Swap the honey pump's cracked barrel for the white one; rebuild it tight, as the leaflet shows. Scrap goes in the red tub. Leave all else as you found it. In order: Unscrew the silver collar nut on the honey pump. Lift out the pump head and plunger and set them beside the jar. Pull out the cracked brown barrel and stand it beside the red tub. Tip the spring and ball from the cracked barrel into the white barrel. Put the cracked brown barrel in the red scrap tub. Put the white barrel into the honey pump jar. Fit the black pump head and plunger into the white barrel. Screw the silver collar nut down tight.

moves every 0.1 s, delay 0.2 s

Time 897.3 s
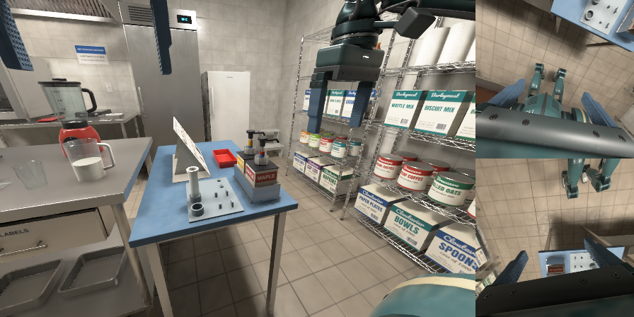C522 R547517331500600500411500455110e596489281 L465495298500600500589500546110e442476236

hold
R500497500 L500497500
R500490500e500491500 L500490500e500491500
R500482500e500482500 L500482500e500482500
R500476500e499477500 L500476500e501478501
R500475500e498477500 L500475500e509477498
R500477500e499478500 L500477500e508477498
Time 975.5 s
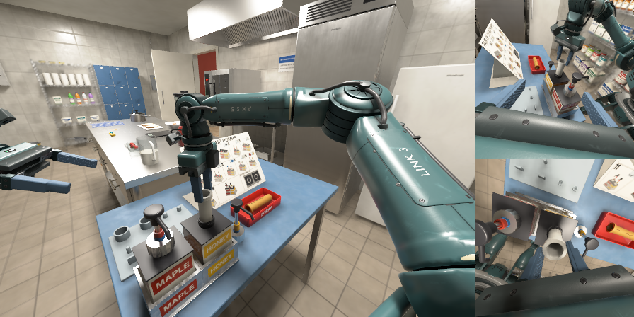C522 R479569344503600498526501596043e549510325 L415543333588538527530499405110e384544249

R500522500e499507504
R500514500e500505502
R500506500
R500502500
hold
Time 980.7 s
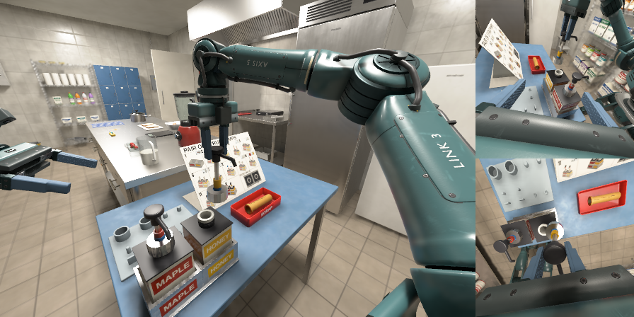C522 R484541349500600500572500569038e550498317 L415544333588538527530499405110e384544249

R491506491
hold
hold
hold
R501500500
R501502499
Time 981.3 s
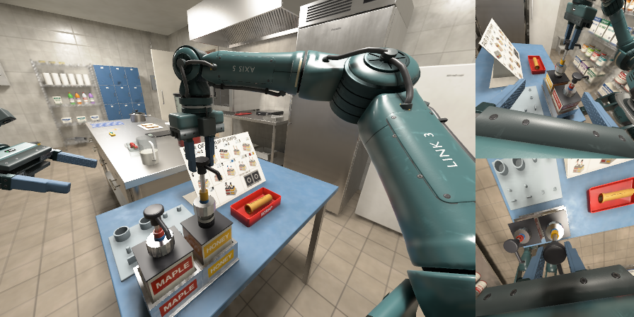C522 R479544344500600500572500569038e548498317 L415543333588538527530499405110e384544249

R501504499
R500505499
R500506499
R500506499
R501505500
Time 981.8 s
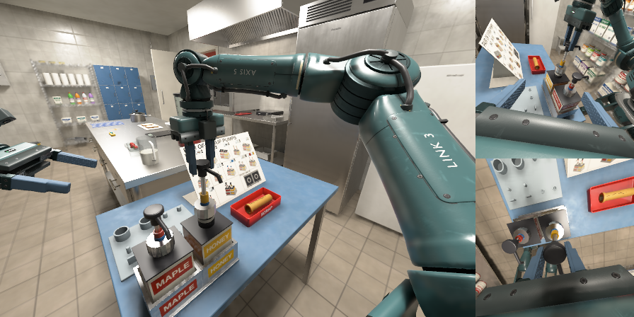C522 R479546344500600500572500569038e549499318 L415543333588538527530499405110e384544249

R500504500
R500502500
hold
hold
R500506500
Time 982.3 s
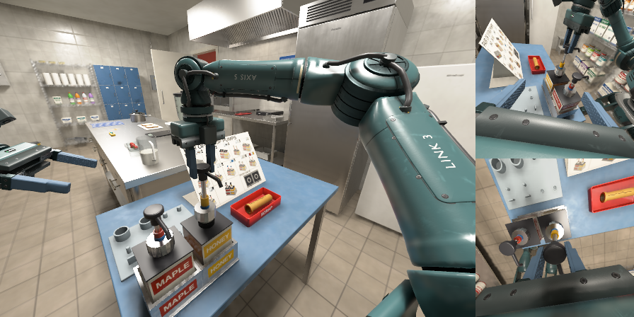C522 R479548344500600500572500569038e549499318 L415543333588538527530499405110e384544249

R500513500
R500518500
R500520501
R500523501
R500525501
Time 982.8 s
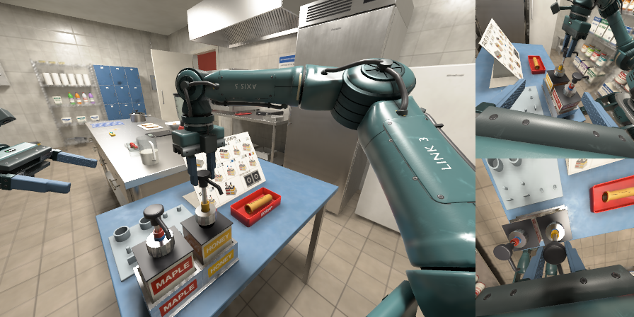C522 R479555344500600500572500569038e550502320 L415543333588538527530499405110e384544249

R500520501e499504503
R500514500
R500507500
R500502500
hold
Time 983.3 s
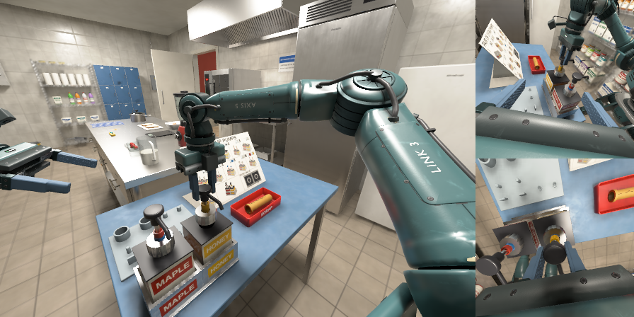C522 R479564344500600500572500569038e550504321 L415543333588538527530499405110e384544249

hold
R500500500
hold
hold
hold
R500500500500500500530
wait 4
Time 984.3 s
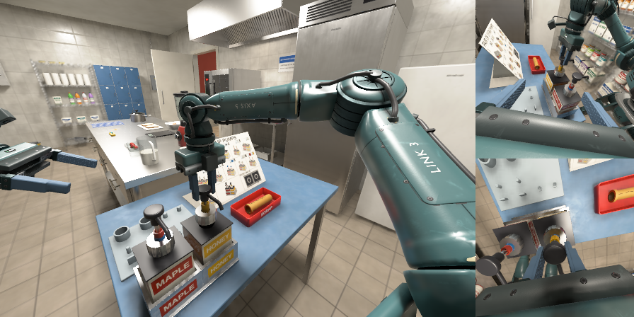C522 R479564345500600500572500569040e550504321 L415543333588538527530499405110e384544249

hold
hold
hold
R500502500500497500500
R500505500500490499500
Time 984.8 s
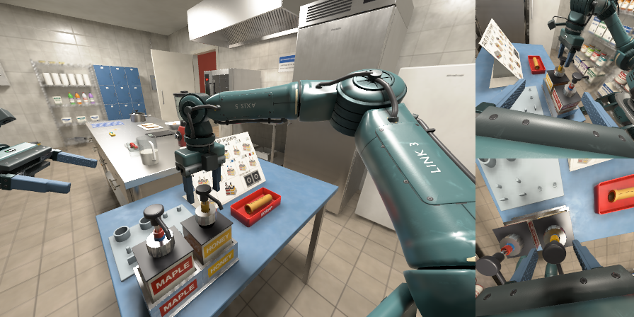C522 R479564345500600500572500569068e550504321 L415543333588538527530499405110e384544249

R500510501500480499500
R500515501501469500503
R501519500500460500505
R500521500500454500500e502514508
R500521501500455500500
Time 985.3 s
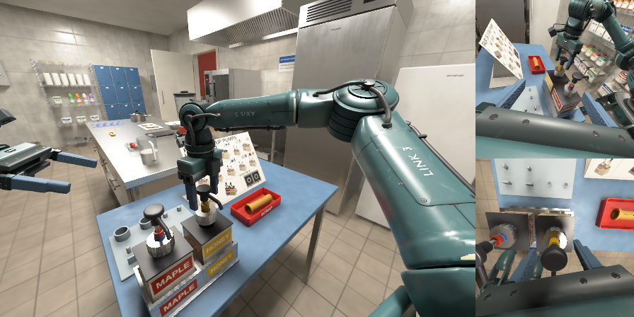C522 R479569345500600500544499590073e550507323 L415543333588538527530499405110e384544249

R500517501501463500500
R500514500500475500500
R500512500500487500500
R500510500500495500500
R500505500
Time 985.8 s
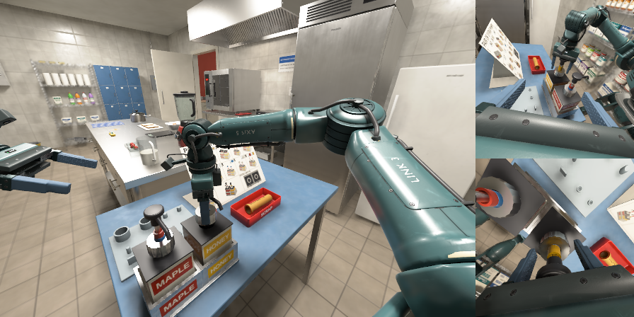C522 R479579345501600500481500598073e551514327 L415544333588538527530499405110e384545249

hold
R500504500
hold
R500503500500498500491
R500500500500494500500
R500498499500501500485
R500498499499527500500
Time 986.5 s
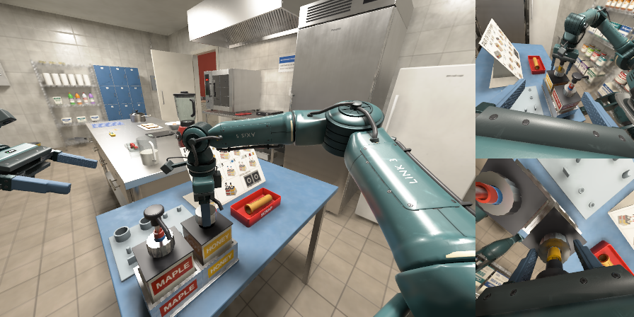C522 R479580345500600501477499597067e551516327 L415544333588538527530499405110e384545249

R500498499499550500500e497489495
R500498500500560500500
R500499500500561500494
R500499500500561500500
R500499499500561500500e495486493
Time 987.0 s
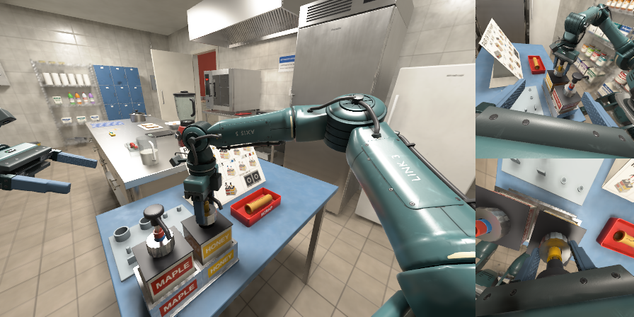C522 R479579345501600500532500595057e550512326 L415544333588538527530499405110e384545249

R500499499500561500500
R500499499499561500500
R500499499499561500500e497495497
R500499499500543500510
R500499500500497500506
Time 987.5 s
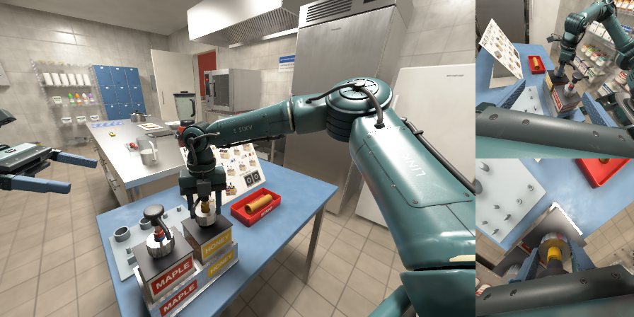C522 R479579345500600500599500512057e548507323 L415544333588538527530499405110e384545249

R500499500500457500500
R500500501500441500500
R500500500500440500500
R500500500500440500500
R501500500501439500500
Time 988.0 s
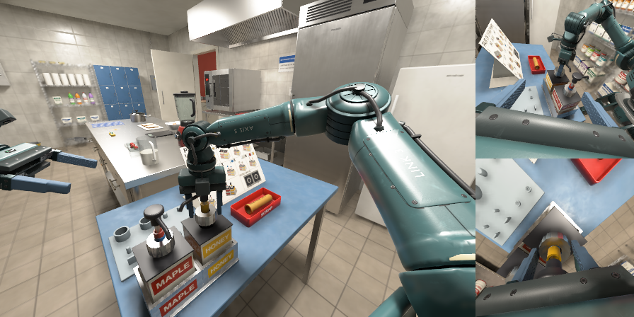C522 R479579344500600500596500528063e549509324 L415544333588538527530499405110e384545249

R501500501501439500500e502508504
R500500500500439500500
R499500500500439500500
R500500501500458500488
R500501500500503500500
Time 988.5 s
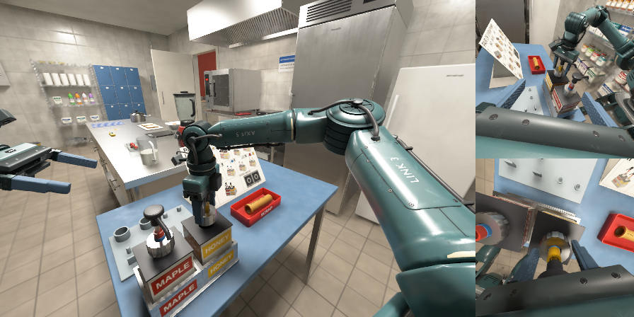C522 R479579344500600500517500599063e551515327 L415544333588538527530499405110e384545249

R500501500500543500500e498491496
R500501500500559500500
R500501500500561500500
R500501500500561500500
R500501500499561500500e495488494
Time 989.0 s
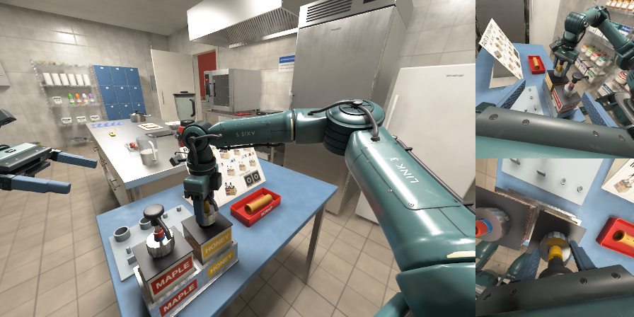C522 R479579345500600500543500590057e551514327 L415544333588538527530499405110e384545249

R500501499499561500500
R500501499499561500500
R500501499499561500500
R500501500500542500510
R500500500500496500507
